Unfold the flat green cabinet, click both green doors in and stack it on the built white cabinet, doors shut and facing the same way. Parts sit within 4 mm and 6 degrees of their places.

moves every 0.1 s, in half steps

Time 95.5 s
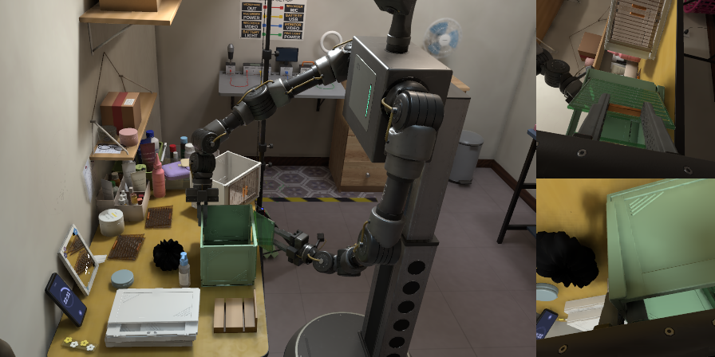C529 R459742591504586450600500510006e504649650 L521750593422499563499600500041e590699515

L500500502
L500500500
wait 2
L498498500
L496498500
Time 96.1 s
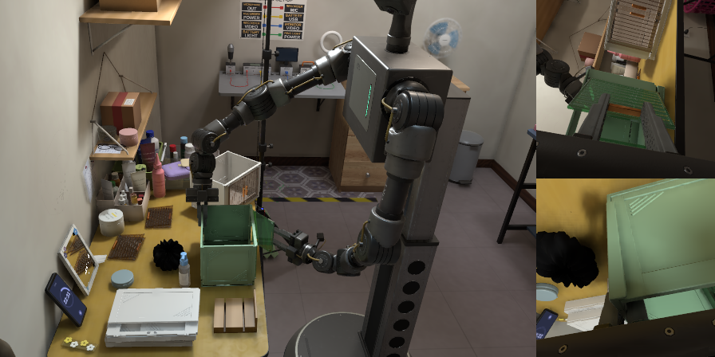C529 R459742591504586450600500510006e504649650 L521750593422499563499600500041e590699515

L494498499
L494500499
L490500495
L487500489
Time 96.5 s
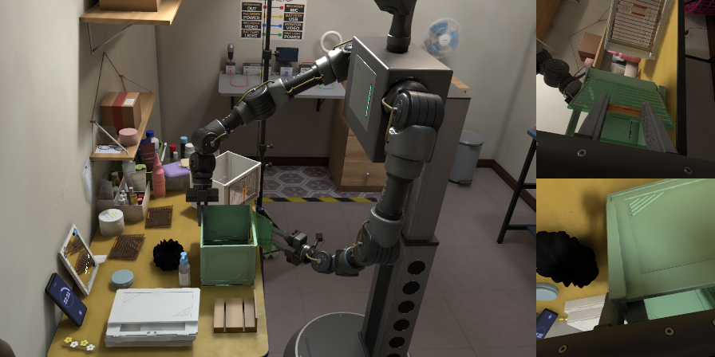C529 R459742591504586450600501510006e504649650 L519750592422499563499600500041e589699515

L483498486500496500500
L483498486
L485500489498496500500
L483500488498496500500
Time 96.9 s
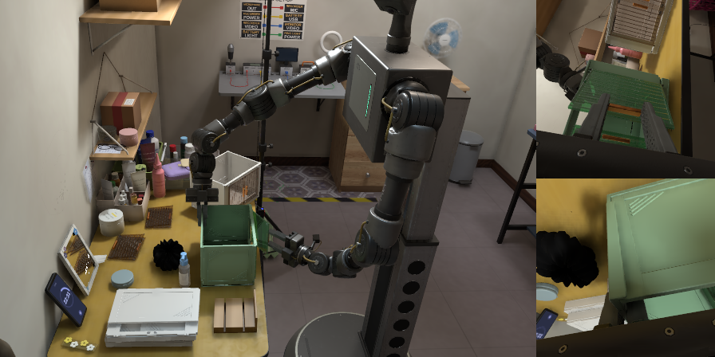C529 R459742591504586450600501510006e504649650 L517750590422499562500600500041e588698514

L481500488
L479500486498496500500
L477500488500494500500
L475500488
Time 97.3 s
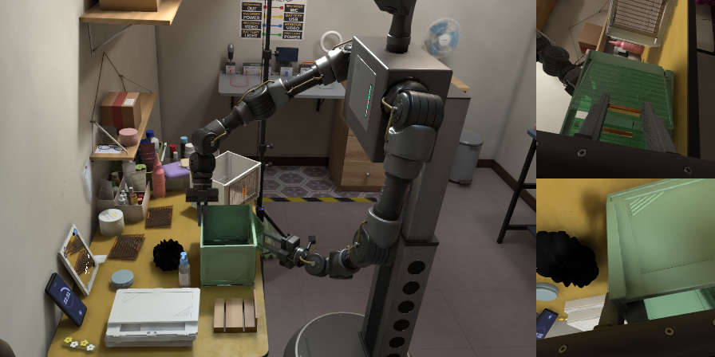C529 R459742591504586450600501510006e504649650 L512750587420499560500600501041e587698513

L475500490498494500500
L473500489
L475500492498494500500
L476500494
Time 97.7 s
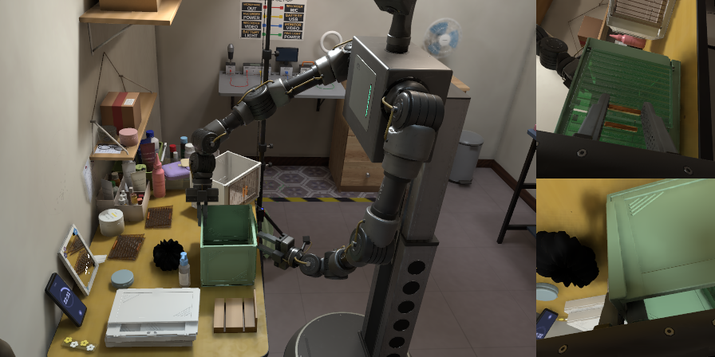C529 R459742591504586450600501510006e504649650 L507750585419500558500600500041e585698514

L486500497
hold
hold
L498500500500498500515
hold
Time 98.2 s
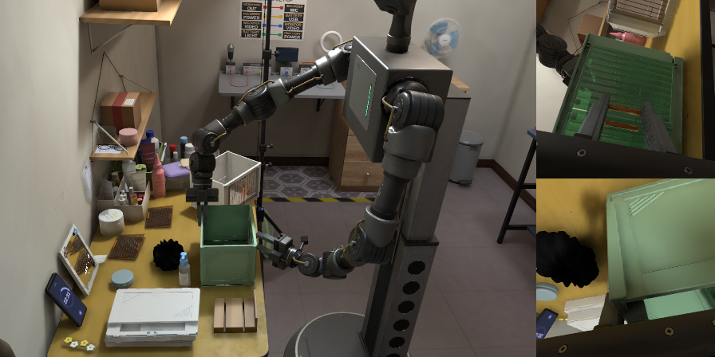C529 R459742591504586450600501510006e504649650 L506750585418500558500600500043e584698515

hold
hold
hold
hold
L505498509
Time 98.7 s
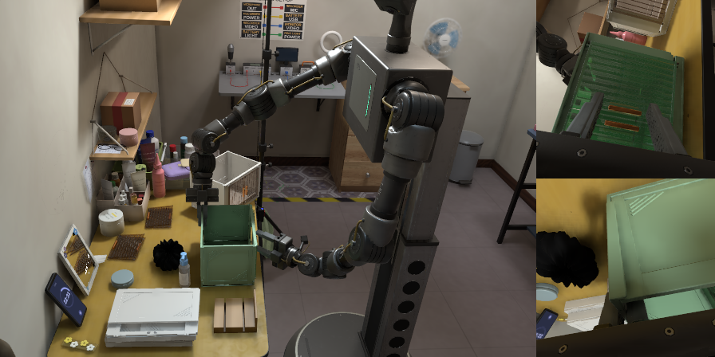C529 R459742591504586450600500510006e504649650 L506750585418500557500600500056e584698515

L510498521
L507498533
L501500536
L497500536
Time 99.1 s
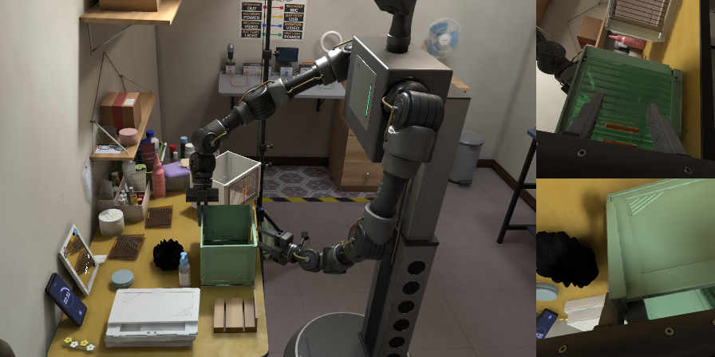C529 R459742591504586450600500509006e504649650 L507750591418500557500600500056e584698519

L497500534
L494500524
L491500513
R502500500 L488500503
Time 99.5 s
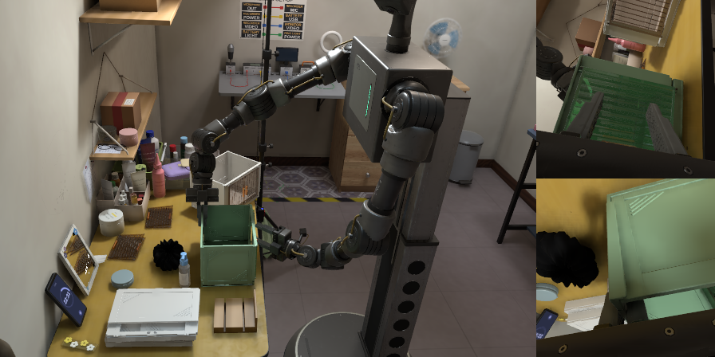C529 R459742591504586450600500509006e504649650 L505750596418500557500600500056e583698524

R504500500 L490500501
R508500501 L492500499
R510502501 L488498499
R512502501 L484498499
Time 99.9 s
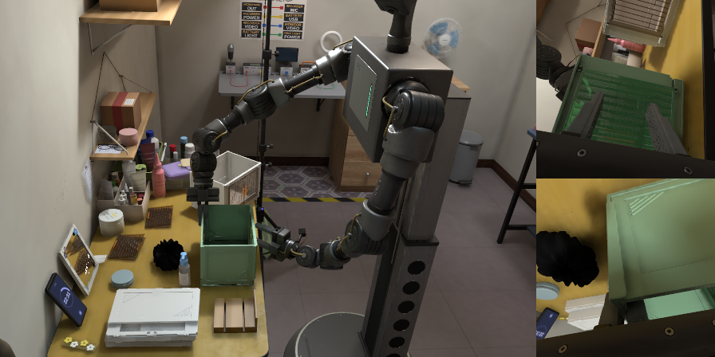C529 R460742591503586450600502509006e504649652 L505750596418500558500600500056e583698524

R514504499 L482498498
R516506499 L478498498
R520506498 L476498496
hold
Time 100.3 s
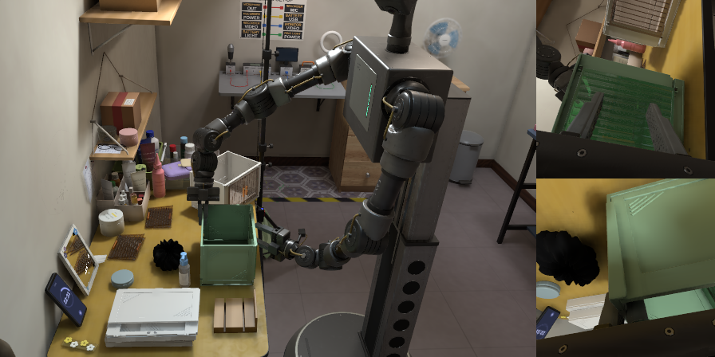C529 R460742591502586450600503509006e504650654 L505750596419499558499600500056e582698524

hold
hold
R514508497 L484500499
R508508497 L492500499
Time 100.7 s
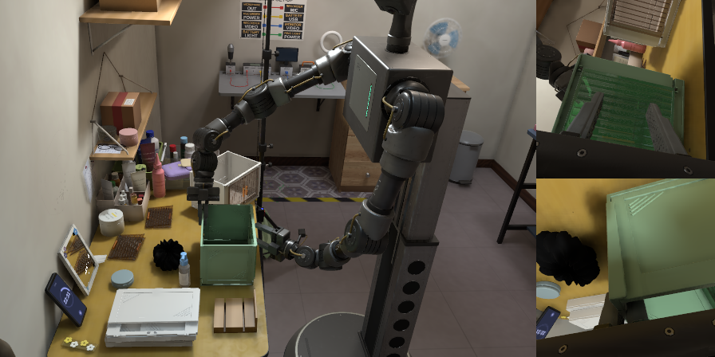C529 R460742591502586450600502509006e504650654 L505750596419499558499600500056e582698525

R504506496 L500500500
R500506496 L514498499
R498502498 L544490502
R498496498 L572480503e534502459
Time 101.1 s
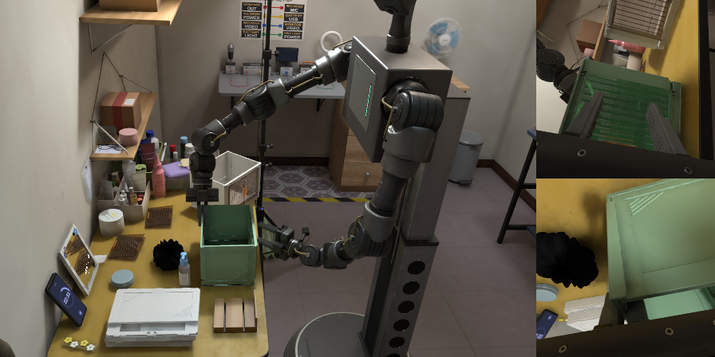C529 R460742591505586450600500510006e504649650 L510749596418500557500600500056e585699522

R500474500 L577468491e534500441
R500446500 L565456474e525494424
R500418500 L543442450
R504402500 L527432430
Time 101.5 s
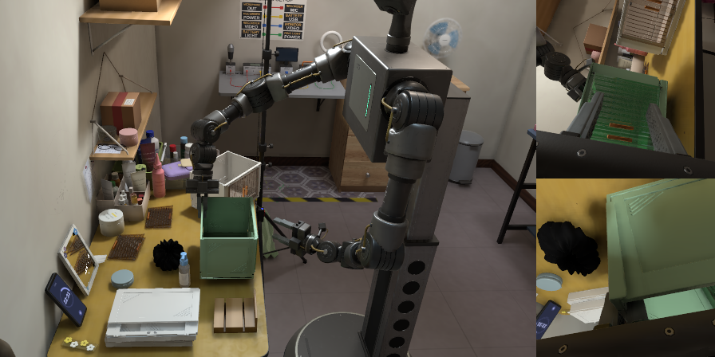C529 R459731591503587451600502509006e502646658 L522739589418501557500600499056e590698508

R502390500e477444550 L516424415
R502386498 L514424413
R502386502 L512422413
R503390510 L512426419
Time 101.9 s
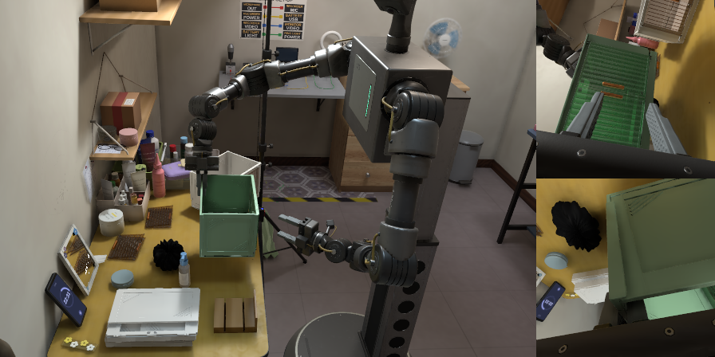C529 R459709591503587451600502509006e499634668 L525724572418501557501600499056e591690484

R504404524498504496500 L507452448
R504418539496508496500
R505436559496510498500
R505454575498512498500
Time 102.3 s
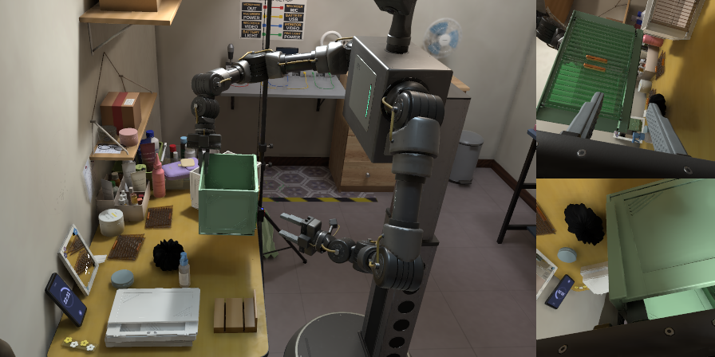C529 R460695598501587450600501505006e499627679 L525720567418500557500600500056e591686476

R506472591498516498500
R505484601498518498500e536492594
R508494611498520498500e543492598
R508496613498520496500
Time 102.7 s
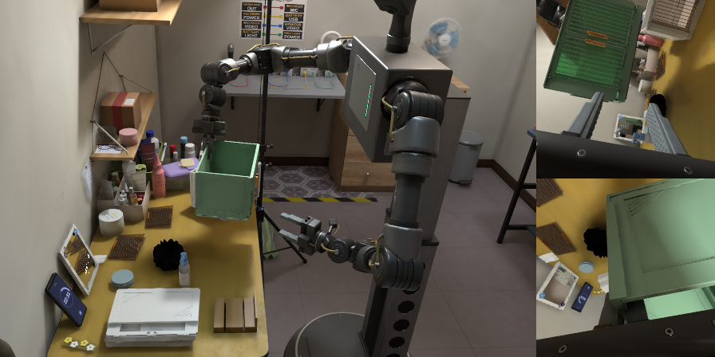C529 R461691621494587451600502490006e506625697 L525720567418500557500600500056e591686477

R507498617498520496500
R507498617498520498500
R507498615498520498500
R507498615498520498500
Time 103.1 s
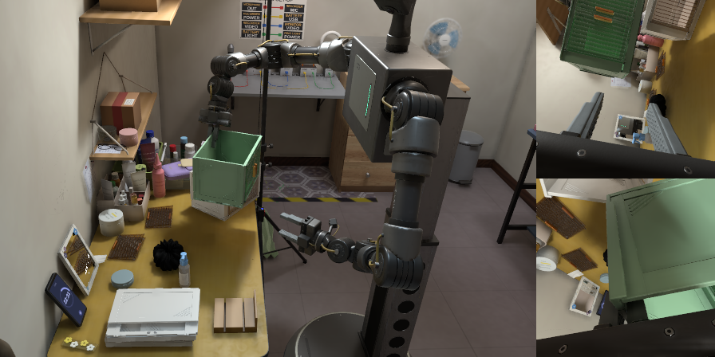C529 R462692645487587452597501477006e517624715 L525720568418500557500600500056e591686477

R507498615498520498500
R507498617498522500500
R507498617496522498500
R507498619496522498500
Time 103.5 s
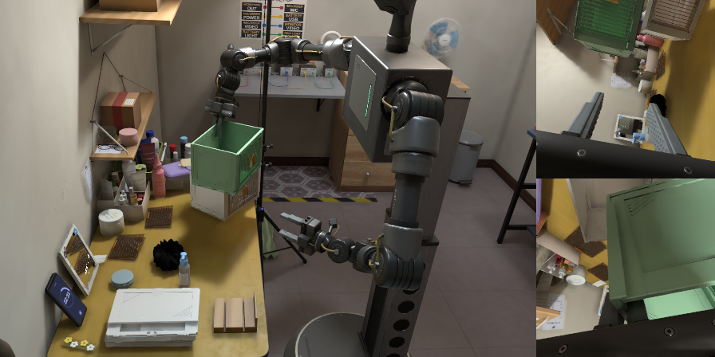C529 R463692669480586454593501462006e530623727 L525720568418500557500600500056e591686477

R507496617496520498500
R507498615498520498500e553480539
R505498615498520498500e547476532
R506500611498522500500
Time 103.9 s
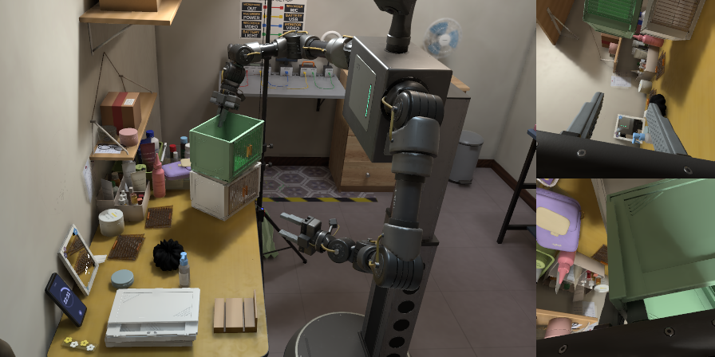C529 R464692693474586457586500449006e540619735 L525720567418500557500600500056e591686477

R506514585502516500500
R507526553504510500500
R504520520502504500500
hold
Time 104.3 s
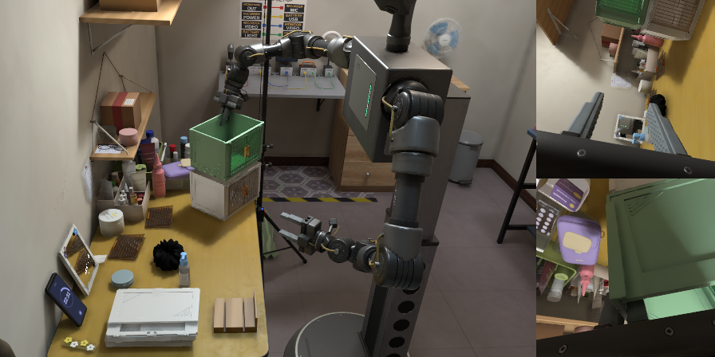C529 R465696703471587461583503444006e545619738 L525720568418500557500600500056e591686477

R500496496
hold
hold
hold
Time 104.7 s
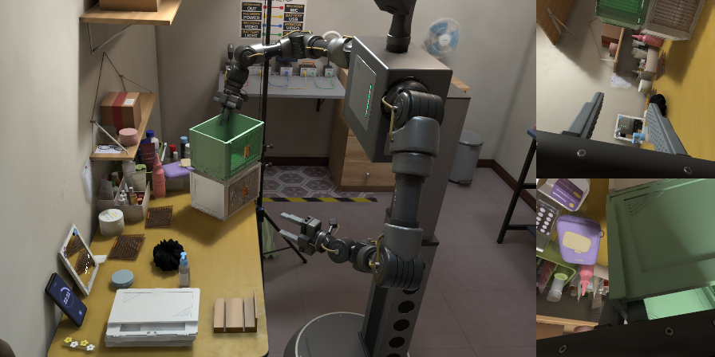C529 R465696702471587461583503444006e545619738 L525720567418500557500600500056e591686477

hold
R502496496
hold
hold
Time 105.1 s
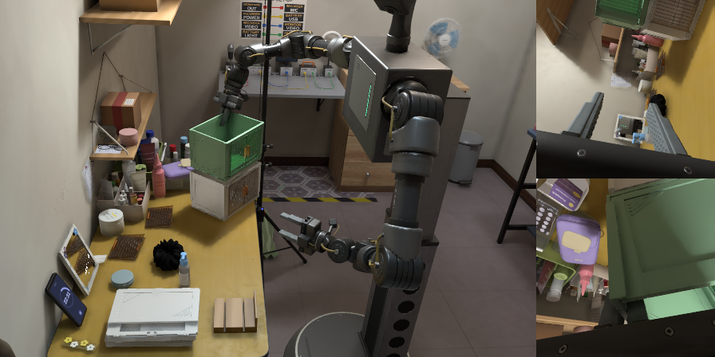C529 R465696702471587461583503444006e545619738 L525720567418500557500600500056e591686477

hold
R500500500
R500504500496500500500
R500508498
R500508496496500498500
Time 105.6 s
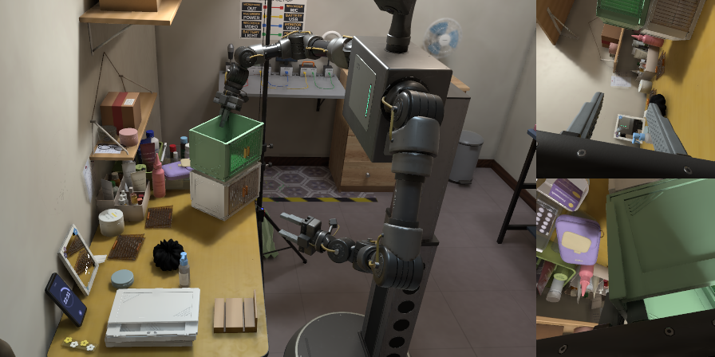C529 R465697702470587461583503444006e545619738 L525720568418500557500600500056e591686477

R500508496496500498500
R500506496
R502504496
R503500494
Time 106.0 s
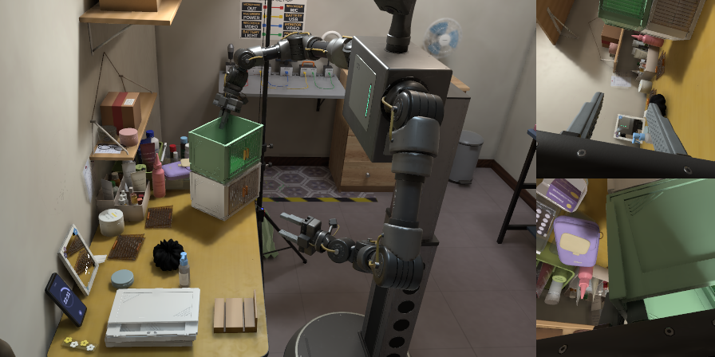C529 R465699702471587461583502444006e544620737 L525720568418500557500600500056e591686477

R503496492
R503496492
R502498496494500497500
R502502500
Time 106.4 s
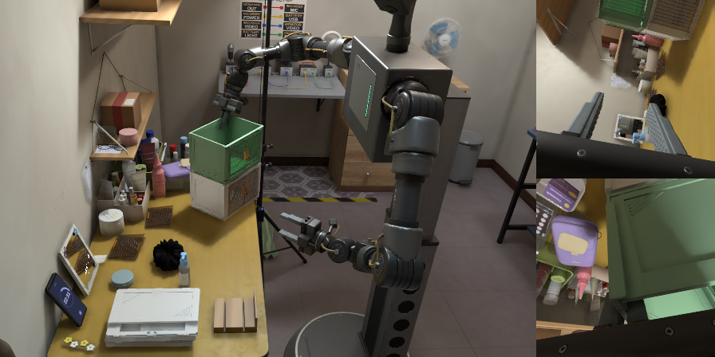C529 R465699701471587460583502444006e544621737 L525720567418500557500600500056e591686477

R500504502494500497500
R500506502494500499500
R500504502492500499500
R502504502
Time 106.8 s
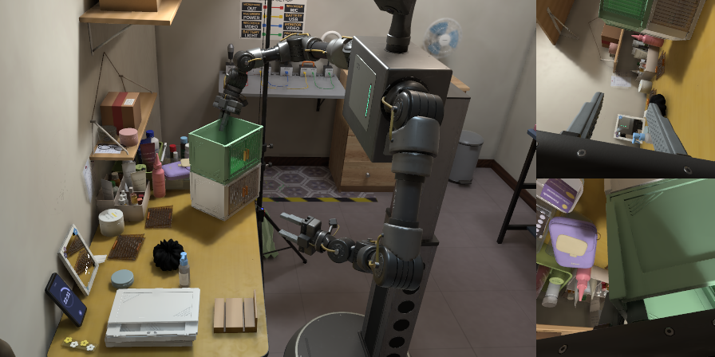C529 R465701701472586458583500444006e543621737 L525720568418500557500600500056e591686477

hold
hold
hold
hold
R500498502
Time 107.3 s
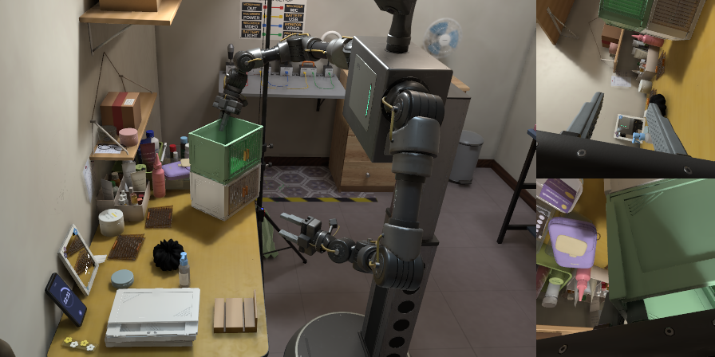C529 R465701702472586458583500444006e543622737 L525720567418500557500600500056e591686477

hold
R500498500
hold
R500500498500500500535
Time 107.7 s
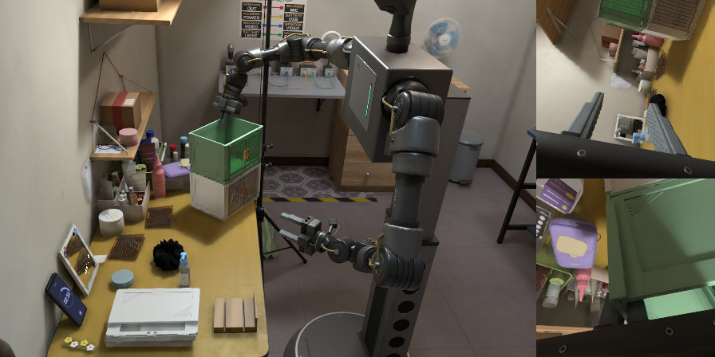C529 R465701702472586458583499444006e543622737 L525720567418500557500600500056e591686477

hold
hold
hold
hold
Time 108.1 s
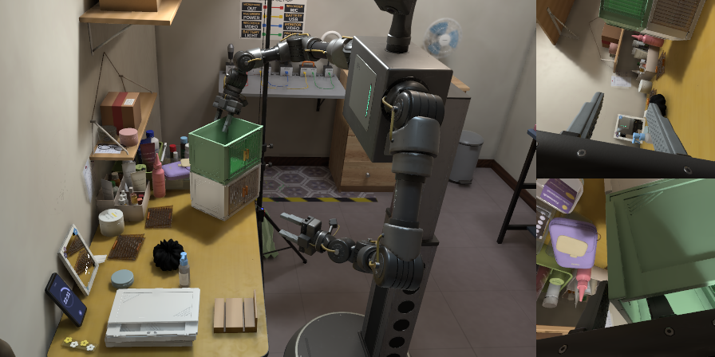C529 R465701702472586458583499444041e543622737 L525720567418500557500600500056e591686477

hold
hold
R507484507
R514460517
R520442528
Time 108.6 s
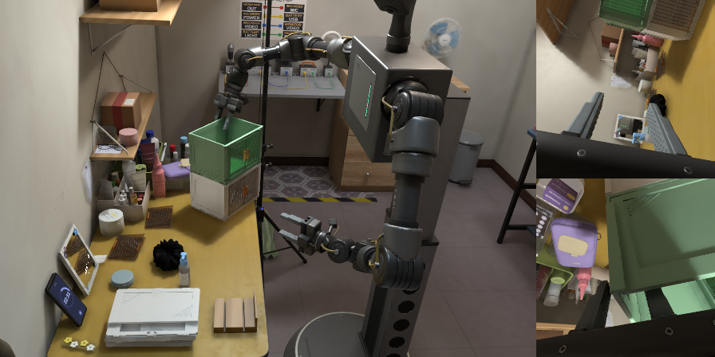C529 R466698703472586458583499444041e545620738 L525720567418500557500600500056e591686477

R521438528
R526440522
R529440511498500500516
R537442491
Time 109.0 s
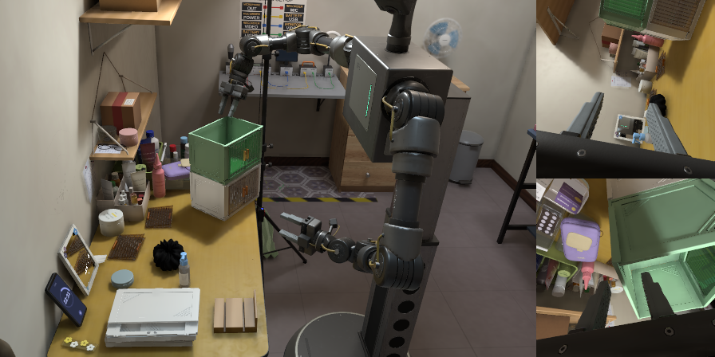C529 R470687708472586458582499443041e551614742 L525720568418500557500600500056e591686477

R547442474500500500527
R554444459
R559446453
R544460462
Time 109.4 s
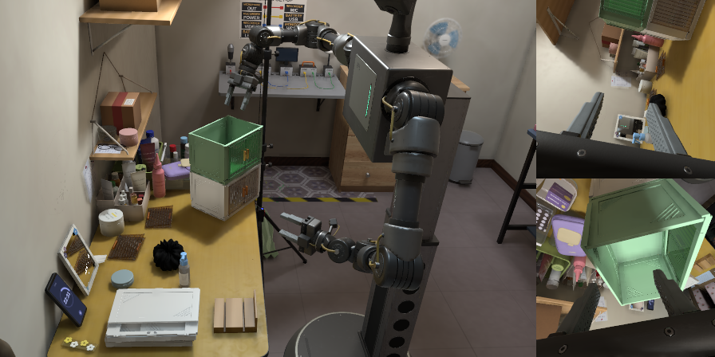C529 R481674701471586458582500443070e560609746 L525720567418500557500600500056e591686477

R520482482
hold
hold
hold
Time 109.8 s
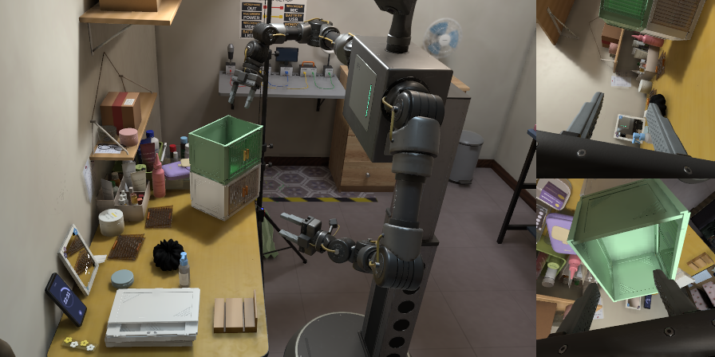C529 R483672699471586458582499443070e562608746 L525720567418500557500600500056e591686477

hold
hold
hold
hold
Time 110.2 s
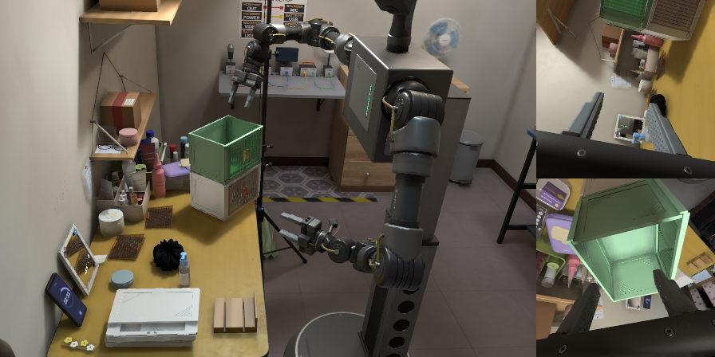C529 R484672699472586458582499443070e562608746 L525720567418500557500600500056e591686477

R500500500
hold
hold
hold
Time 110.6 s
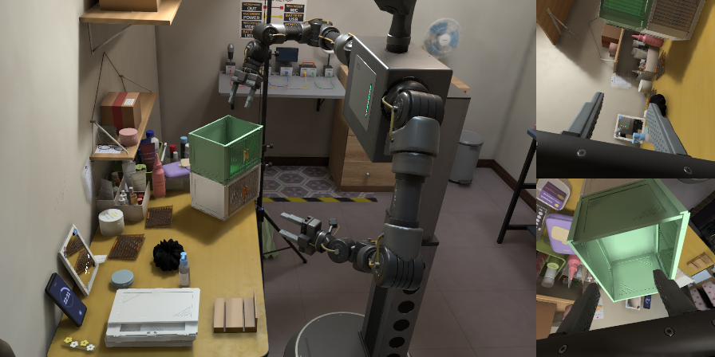C529 R484672699472586457582499443070e562608746 L525720567418500557500600500056e591686477

hold
hold
hold
hold
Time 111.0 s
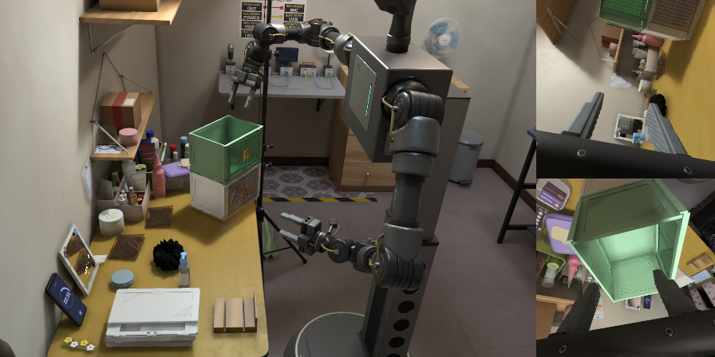C529 R484672699472586457582499443070e562608746 L525720567418500557500600500056e591686477

hold
hold
hold
hold
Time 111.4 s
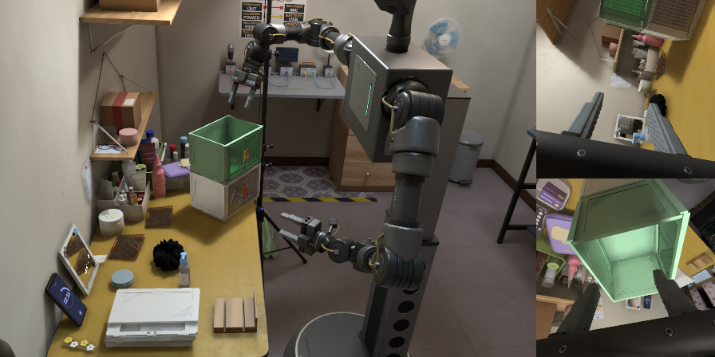C529 R484672699472586457582499443070e562608746 L525720567418500557500600500056e591686477

done
